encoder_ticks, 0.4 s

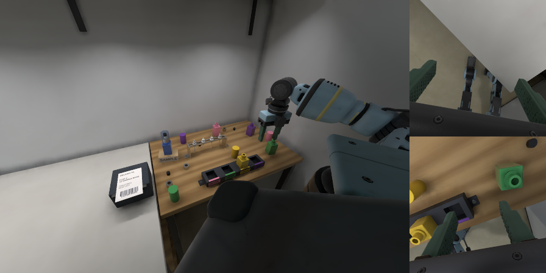R joints 122 122 -80 111 94 -99 34, 216 -635 118, 1 1 -100, -70 -71 -1, 58. L joints 152 34 -90 105 118 -99 73, 442 134 272, 0 0 -100, 0 -100 0, 110. Torso joints 340. Head -57 34. Camera 184 -74 459, 45 -69 -57, -84 -54 0
3432,3439,1132,3311,3117,926,2433,58,3774,2437,1018,3242,3396,921,2879,110,340,1396,2440

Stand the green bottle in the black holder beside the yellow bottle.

3420,3448,1107,3189,3095,956,2357,58,3775,2437,1019,3241,3397,920,2879,110,339,1397,2440
